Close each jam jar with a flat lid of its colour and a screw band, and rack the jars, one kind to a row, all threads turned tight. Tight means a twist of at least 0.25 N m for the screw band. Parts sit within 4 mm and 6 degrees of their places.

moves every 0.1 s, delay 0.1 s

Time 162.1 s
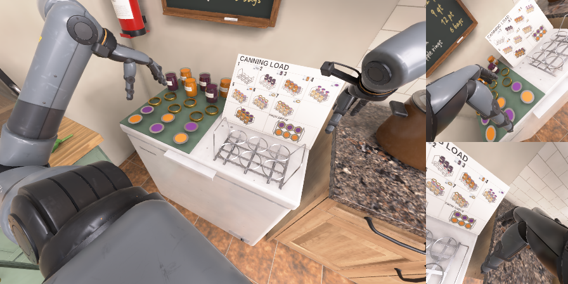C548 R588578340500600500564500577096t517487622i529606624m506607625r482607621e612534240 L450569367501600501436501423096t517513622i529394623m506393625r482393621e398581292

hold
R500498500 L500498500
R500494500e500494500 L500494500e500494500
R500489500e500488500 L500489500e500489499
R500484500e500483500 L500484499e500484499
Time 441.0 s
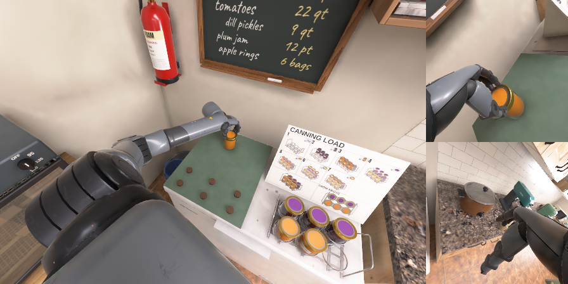C548 R659577225503600501596497527096t517487622i529606623m506607625r482607621e583524147 L526657406504600506420506441050t517486623i527420625m506420624r487460567e443599327

L499517493e501497502
L499507494t501500501i500503501
L500501501i500503500m500500502
L502497507496499502500m500502502
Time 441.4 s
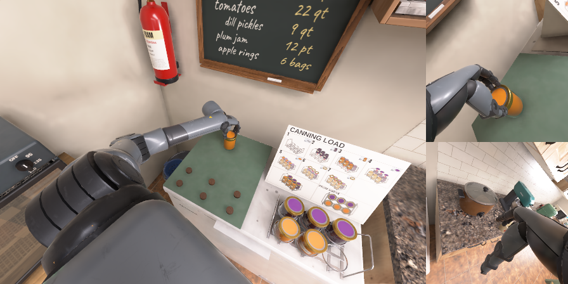C548 R659578225502600500596498527096t517487622i529606623m506607625r482607621e583524145 L526656404502600502419503441049t517486624i526421625m506419626r487460567e441598327

L502497507498486501500t500500499m500501501
R500500500 L501499503499472501500i500498500m500501500
L500500499500465501500m500501498
L500499499500464500500
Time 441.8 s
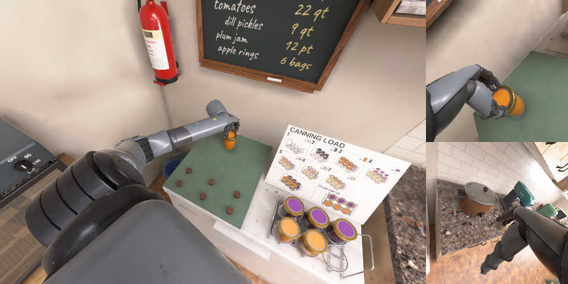C548 R659577225502600500596498527096t517487622i529606623m506607625r482607621e583524145 L526655405500600500444500417048t517486623i526421625m506420626r487460567e445602324

R500501500 L501500500501464500500
L501501500501464501500
R500501500 L503500500500465501500
L502500500500467501500
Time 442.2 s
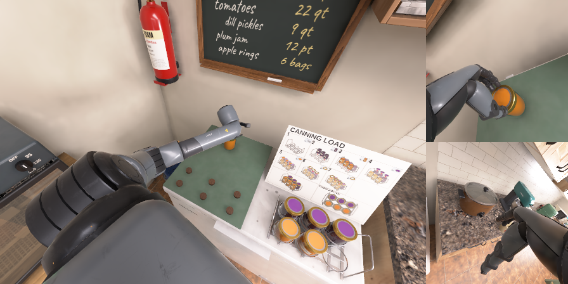C548 R659578225502600500596498527096t517487622i529606623m506607625r482607621e583524145 L526655405501600500501500400049t517486623i527421625m506420625r487460567e455609321

L501504500501479501500
L500509499
L499514499500499500500
L499518499
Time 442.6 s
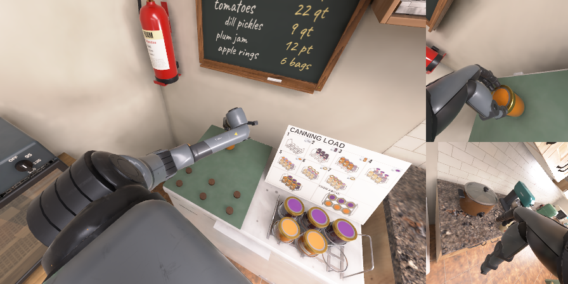C548 R659578225502600501596498527096t517487622i529606623m506607625r482607621e583524146 L526657406501600502513501401048t517486623i526421625m506421624r487460567e461610321

L499522499
L499526499498501501500
L499526499497507501500t500500501e492502499
L499527499497514501500m500499502
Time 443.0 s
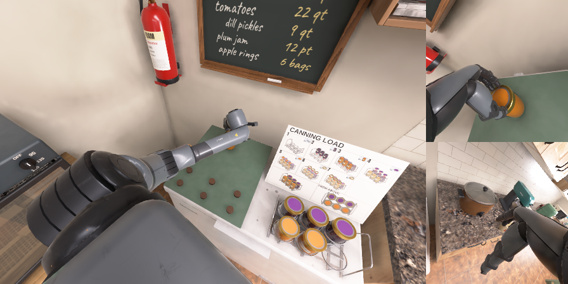C548 R659578225502600501596497527096t517487622i529606623m506607625r482607621e583524148 L527657408501600502510502400049t518486623i527420625m506421623r487460567e461610323

L499527499498518501500t499500501
L498527499498520501500
R502500506 L498527498497522501500t497500501m500497503
R502500507 L496527499498521501500t495500501m500496503
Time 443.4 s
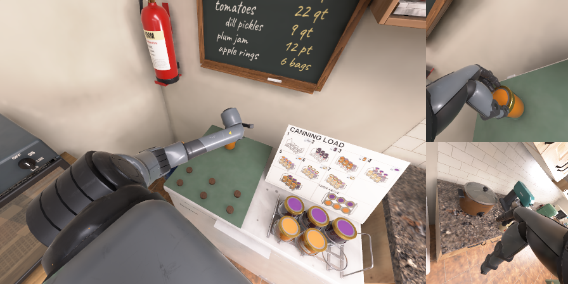C548 R659577225502600501596497527096t517487622i529606623m506607625r482607621e583524147 L528657408501600502478502402048t522486624i527420625m506424623r487460567e454608324

L496526499498514501500t493500501m500495504
Lt492500500m500493503
Lt491501500m500491503
L494526501t490501500m500490503
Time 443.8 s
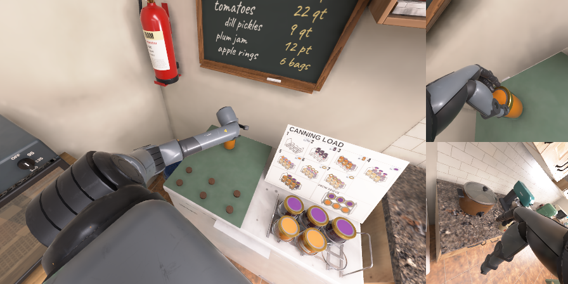C548 R659577225502600501596497527096t517487622i529606623m506607625r482607621e583524147 L528657407501600502471502404046t521485624i527420625m506425624r487460567e452607325

L493525501m500489503
L493518501t489501499
R500500508 L494509502t489502499m500488503
R500500508 L494501503t491503499i500501499m500489503
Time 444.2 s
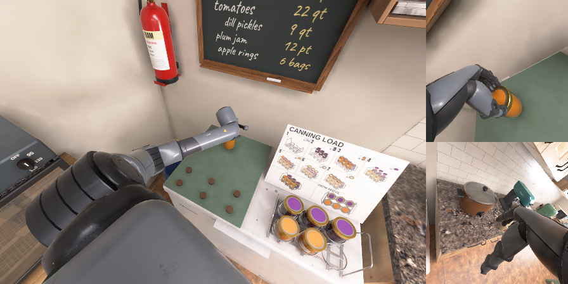C548 R659577225502600501596498527096t517487622i529606623m506607625r482607621e582524147 L527656406501600501471502404047t513484623i527420625m506422625r487460567e450607324

L495494503t496505499i500500499m500487502
L498494501499498500500t501509500i501495499m500483500
R500500497 L501496499500496500500t506513501i501488501m500480498
L502498498500495500500t507512501i501486501m500492498
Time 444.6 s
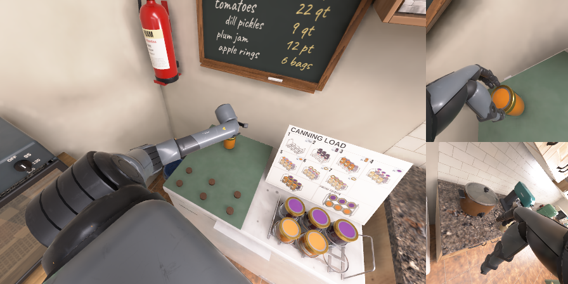C548 R659577225502600500596498527096t517487622i529606623m506607625r482607621e583524145 L526655405500600500474500404069t511494623i527414624m506403626r487460567e450606322

L501499499500495500500m500501498
L500501501500495500500m500506500
L500502501500495500500m500504500
L499501500500496500500
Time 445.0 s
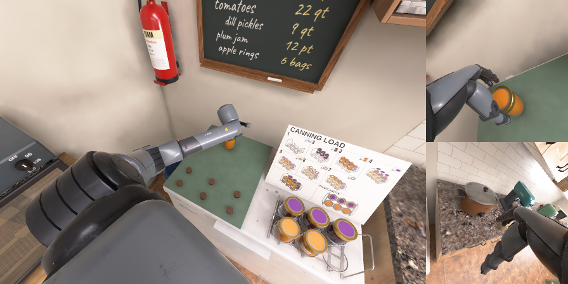C548 R659577225502600500596498527096t517487622i529606623m506607625r482607621e583524145 L526655405501600500481500402080t516501624i528405625m506405625r487460567e452607322

L499500500
hold
hold
L499503502
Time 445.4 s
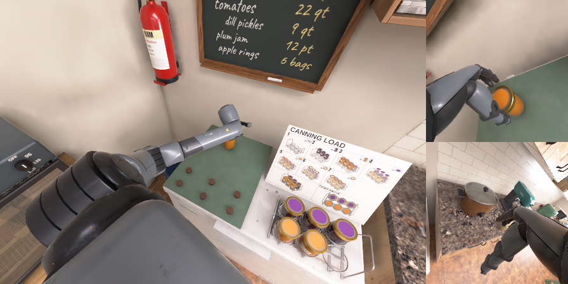C548 R659577225502600500596498527096t517487622i529606623m506607625r482607621e583524145 L526654405500600500483500401080t516501624i528405625m506405625r487460567e452607322

L498507503
L499510502
L500511501
L500509500
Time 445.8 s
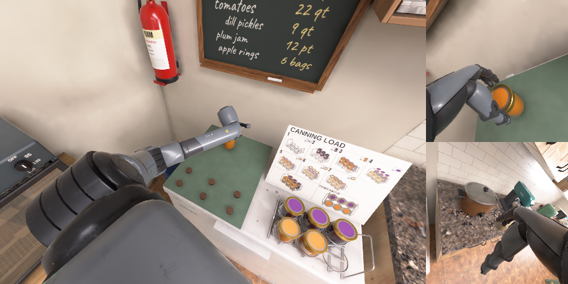C548 R659577225502600500596498527096t517487622i529606623m506607625r482607621e583524145 L526658406500600500483500401080t516501624i528405625m506405625r487460567e453608321

L500508499t500498500i500502500m500503500e500499501
Lt500496500i500504500m500505500
Lm500505500
Lt500496500i500504500m500505500
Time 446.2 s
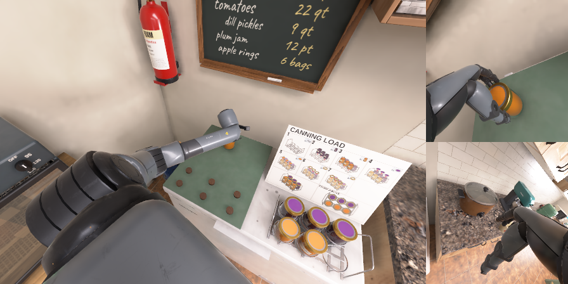C548 R659577225502600500596498527096t517487622i529606623m506607625r482607621e583524145 L526660406500600500483500401073t517498624i528408625m506409625r487460567e453607322

L500500500500501500500t500496500i500504500m500505500
L500500500500500500500t500496500i500504500m500499500
Lt500501500i500504500m500499500
Lt500501500i500499500m500501500
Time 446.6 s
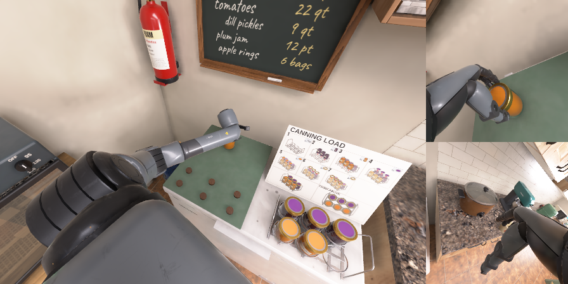C548 R659578225502600500596498527096t517487622i529606623m506607625r482607621e583524145 L526660406500600500483500401070t516497624i527412625m506409625r487460567e453607322

Lt501488500i500505500m500508499r500500499
Lt501474498i499512500m500514498r500500497
Lt502465495i499517499m500517497
Lr500500497
Lt502466495i499517499m500519497r500500497
L500499500r500500497
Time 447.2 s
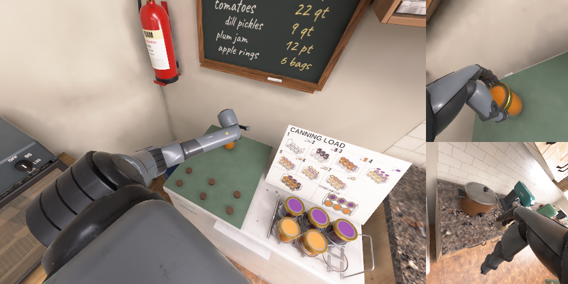C548 R659578225502600500596498527096t517487622i529606623m506607625r482607621e583524145 L526660406500600500483500401065t516493624i527413625m506411624r487460563e453607322

L500491500r500500497
L501482498500501500500
L508472488500503500500r500499497
L515465475500506500500
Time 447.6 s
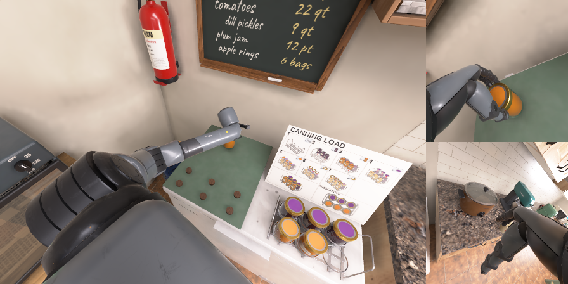C549 R659577225502600500596498527096t517487622i529606623m506607625r482607621e583524145 L526656405500600500482500402064t516493624i527413625m506412624r487460560e451607321

L521467465500508500500
L526472459500509500500t504466495r500499499
L528478455499510500500
R500500500 L528481455499511500500e503502498
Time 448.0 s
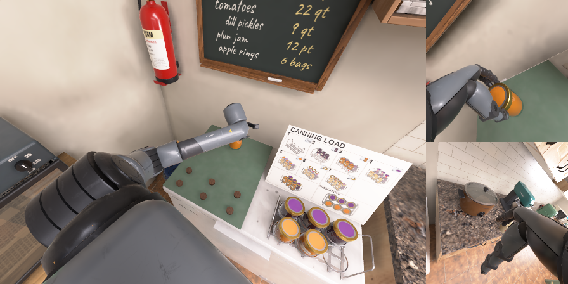C548 R659577225502600500596498527096t517487622i529606623m506607625r482607621e583524145 L536643390500600500470500405064t516493624i527413625m506412624r487458558e450608320

L528483455500511500500r500499499e505502499
L529484454500511500500e509503499
L528485453499510500500e512504499
L529484453499510500500e514503499
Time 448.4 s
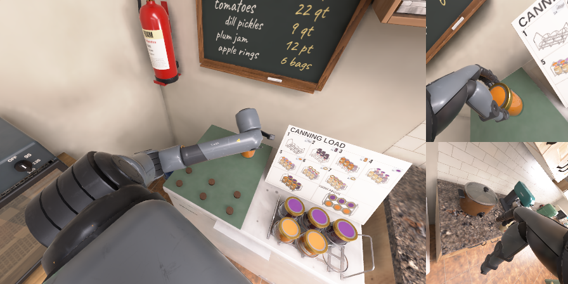C548 R659578225502600500596498527096t517487622i529606623m506607625r482607621e583524145 L548637370500600500455500411064t517494624i527413625m506412624r486457557e453609319

L529484454500511500500e517503500
L528484455500511500500e519503500
L527484455500510500500e521503499
L528484454499510500500e523502499
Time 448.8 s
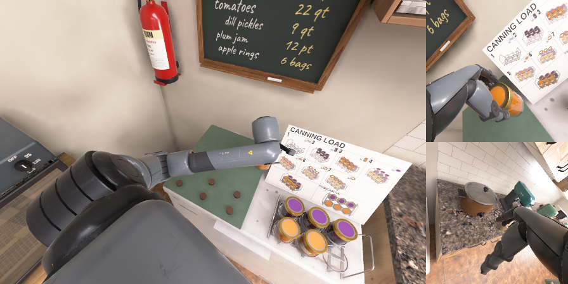C548 R659577225502600500596498527096t517487622i529606623m506607625r482607621e583524145 L561631350500600500441500419064t517494624i527413625m506412624r486457557e461611319

L528485454499511500500
L528485454500511500500
L528484454500511500500
L528484454499510500500
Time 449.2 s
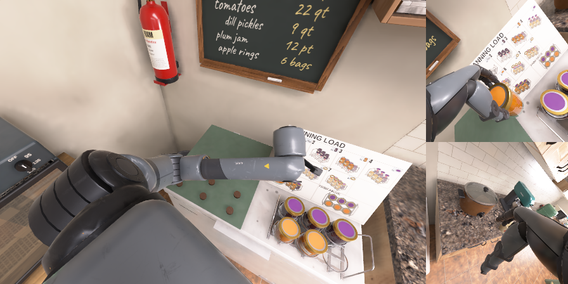C548 R659577225502600500596498527096t517487622i529606623m506607625r482607621e583524145 L573625330500600500429500429064t517494624i527413625m506412624r486457557e473611318

L527485455499510500500
L527485454500511499500e531494495
L527484454500511499500e532492495
L527484454500510500500
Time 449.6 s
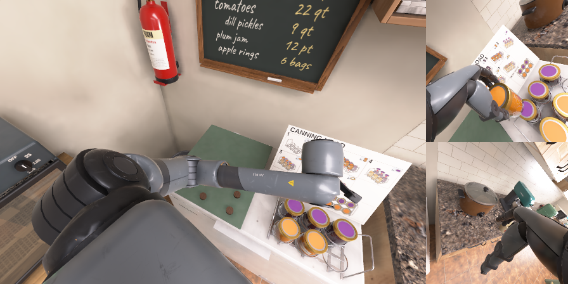C548 R659578225502600500596498527096t517487622i529606623m506607625r482607621e582524145 L585619310500600500419500442064t517494624i527413625m506412624r486457557e488609316

L528486455500510500500e534487496
L528488454499511499500e533476507
L528494454499511499500e532468512
L527503455500511499500e531465509
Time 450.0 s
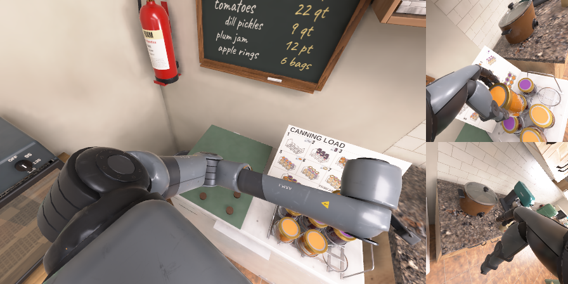C548 R659577225502600500596498527096t517487622i529606623m506607625r482607621e582524145 L598614290500600500410500455064t517494624i527413625m506412624r486457557e502599317

L524516459500509499500e525475501
L520529465499508500500e517492490
L515541474499506500500e507506486
L509547484499504499500e500512488
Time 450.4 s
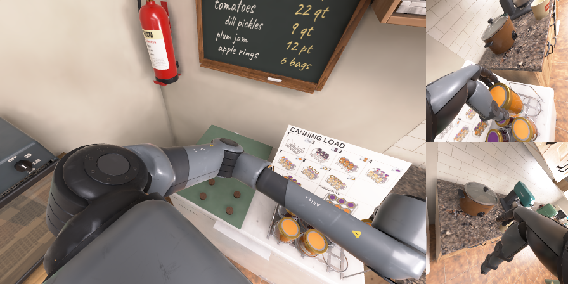C548 R659578225502600500596498527096t517487622i529606623m506607625r482607621e582524145 L609627272499600500405499469064t517494624i527413625m506412624r486457556e511594314

L504548493e495514491
L500543498
L499532500
L499522500
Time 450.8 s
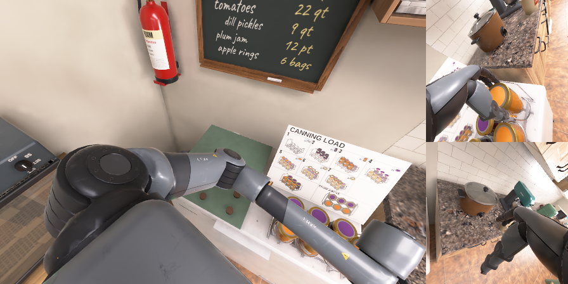C548 R659578225502600500596498527096t517487622i529606623m506607625r482607621e582524145 L610644270499600499405499470064t517494624i527413625m506412624r486457556e509599310

L499511500t502466494
hold
hold
hold
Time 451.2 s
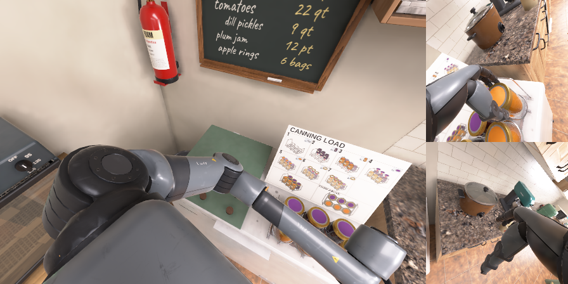C548 R659578225502600500596498527096t517487622i529606623m506607625r482607621e582524145 L610648270500600499405499470064t516493624i527413625m506412624r486457556e508601310

L499498500
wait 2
L499498500
hold
L499498500
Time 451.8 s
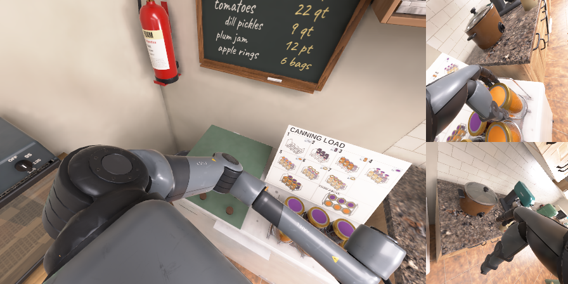C548 R659578225502600500596498527096t517487622i529606623m506607625r482607621e582524145 L610648270500600499405500470064t516493624i527413625m506412624r486457556e508601310

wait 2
L500503499501501500500
L500508498
L500512497
L499514498
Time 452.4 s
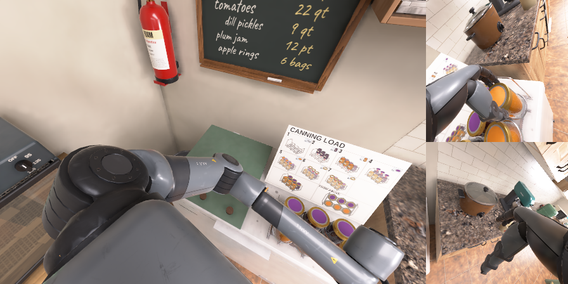C548 R659578225502600500596498527096t517487622i529606623m506607625r482607621e582524145 L610651269500600500404500471064t516493624i527413625m506412624r486457556e508601308

L499514499
L499513500
L499512499
L499510500
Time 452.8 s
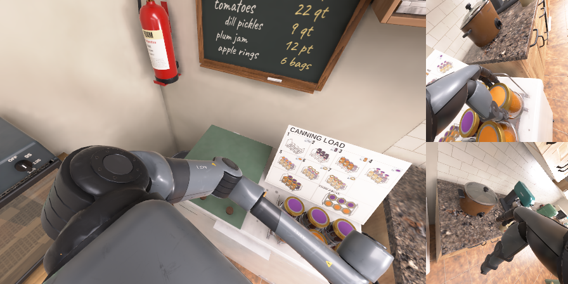C548 R659578225502600500596498527096t517487622i529606623m506607625r482607621e582524145 L610658269500600500404500471064t516493624i527413625m506412624r486457556e508603307

L499508500
L499506500e501500500
Le501499501
hold
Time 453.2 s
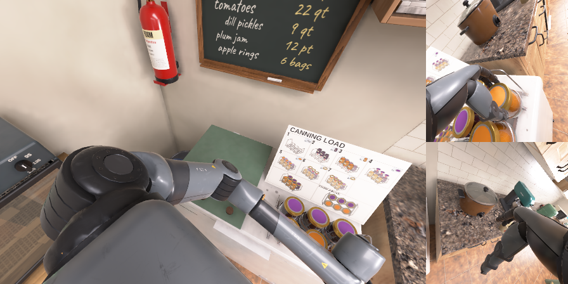C548 R659578225502600500596498527096t517487622i529606623m506607625r482607621e582524145 L610661269500600500404500471064t516493624i527413625m506412624r486457556e508604306

hold
L500500499
L500502499
hold
L499502500500500500500
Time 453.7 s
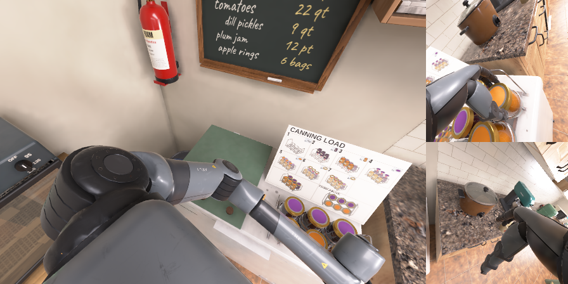C548 R659577225502600500596498527096t517487622i529606623m506607625r482607621e583524145 L611662269500600500404500471064t516493624i527413625m506412624r486457556e508604306

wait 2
Lt502483499i500509500m500509499
L499501500t500501500i500501500m500501500
Li500499500m500499500
Lt500501500i500498500m500499500
Lt500501500i500498500m500498500
Lt500502500i500498500m500498500
Lt501506500i501494500m500494500r500501504
Lt501504500r500501505
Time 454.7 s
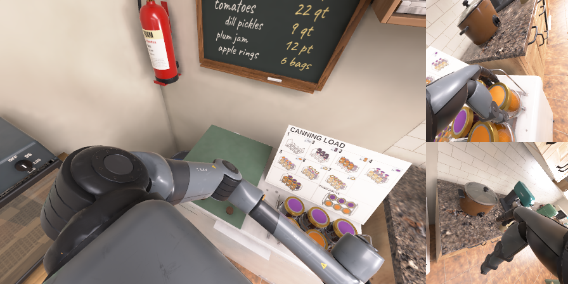C548 R659577225502600500596498527096t517487622i529606623m506607625r482607621e583524145 L611662269500600500404500471074t516498623i528409625m506407624r486458557e508604306

Li500497500m500498500r500501505
Lt501500500i500501500m500502500r500501505
Li500502500m500503500r500501505
Lr500501504
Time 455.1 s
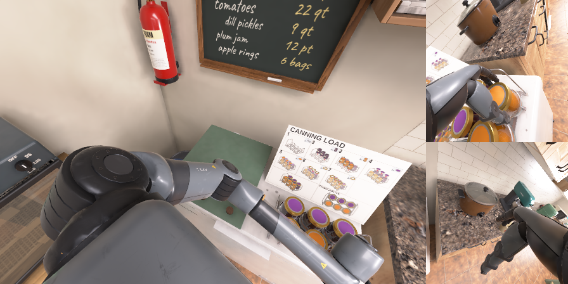C548 R659578225502600500596498527096t517487622i529606623m506607625r482607621e583524145 L610662269500600500404500471078t517500623i528406625m506405624r487459563e508604306

Lt500499500
hold
hold
L500492500
L500482501
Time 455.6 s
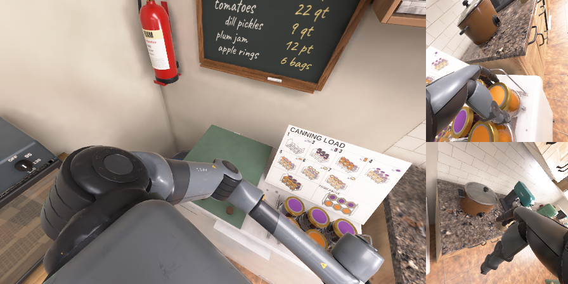C548 R659578225502600500596498527096t517487622i529606623m506607625r482607621e583524145 L610662269500600500404500471076t517499623i528407625m506406624r487460566e508604306

L499474503
L496469507500499500500t500503500i500498500m500498500e499491513
L489466516500498500500t500504500i500496500m500496500e492491520
L482467526500498500500e484493525
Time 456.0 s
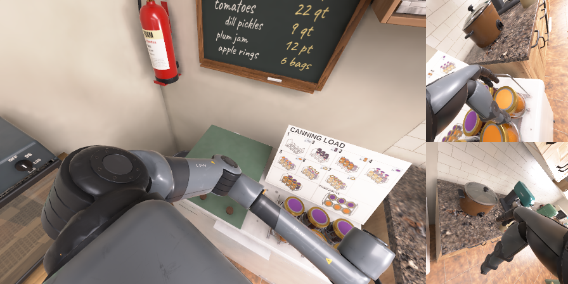C548 R659578225502600501596498527096t517487622i529606623m506607625r482607621e583524145 L609650271501600500405501470079t517501623i528406625m506406624r487460566e506601312

L477471532500498500500m500498500e478494527
L474475535500497501500
L473478537500497501500
L474480538500497501500
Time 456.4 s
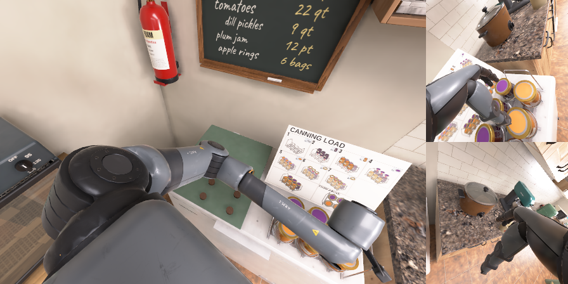C548 R659578225502600500596498527096t517487622i529606623m506607625r482607621e583524145 L599637285501600500406501466084t517503623i528403625m506403624r487460566e495598323

L474481538500496501500
L473482538500496501500e469490521
L474482538500497501500
L475482536500497501500
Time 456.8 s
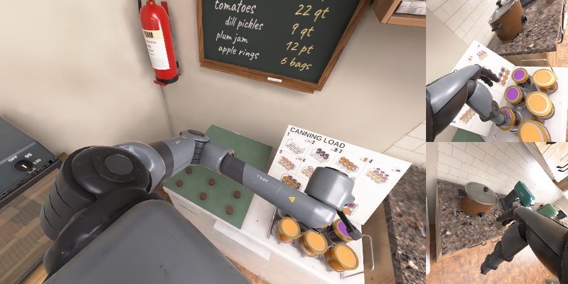C548 R659578225502600501596498527096t517487622i529606623m506607625r482607621e583524145 L587629302500600500408501461084t517503623i528403625m506403624r487460566e481594332

L480486527
L487491518500498500500
L494495509
hold
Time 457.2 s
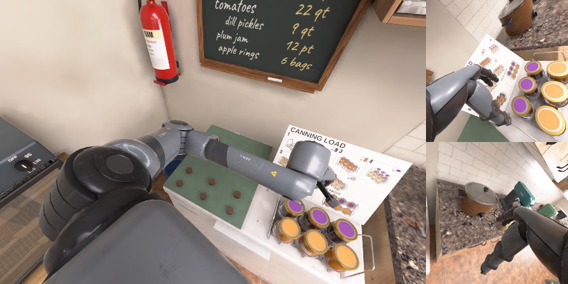C548 R659577225502600500596498527096t517487622i529606623m506607625r482607621e583524145 L580623312501600500409501458084t517503623i528403625m506403624r487460566e474592335

hold
hold
hold
hold
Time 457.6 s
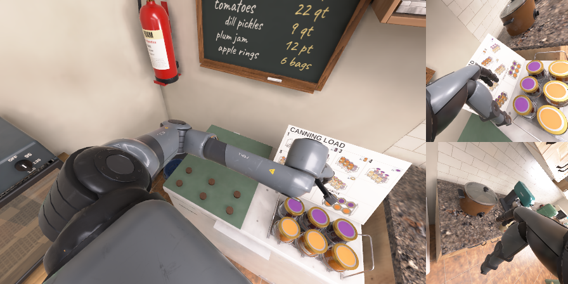C548 R659577225502600500596498527096t517487622i529606623m506607625r482607621e583524145 L580623312500600500409500458084t517503623i528403625m506403624r487460566e473592335

L500500500
hold
hold
hold
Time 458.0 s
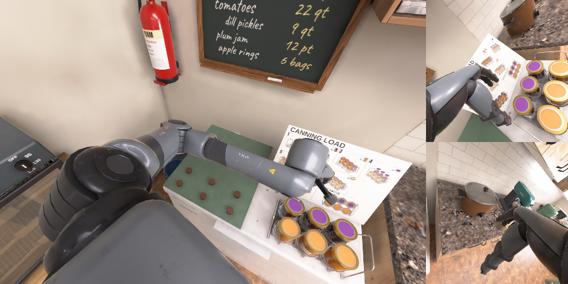C548 R659577225502600500596498527096t517487622i529606623m506607625r482607621e583524145 L580623312500600500409500458084t517503623i528403625m506403624r487460566e474592335

hold
hold
hold
hold
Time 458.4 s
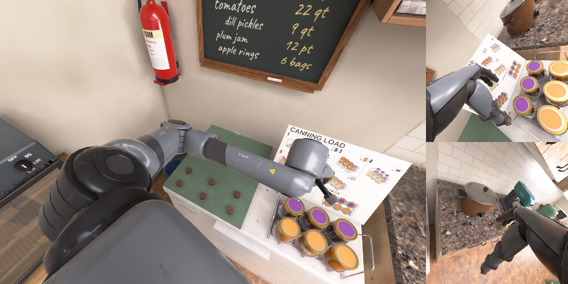C548 R659577225502600500596498527096t517487622i529606623m506607625r482607621e583524145 L580623312500600500409500458084t517503623i528403625m506403624r487460566e474592335

done
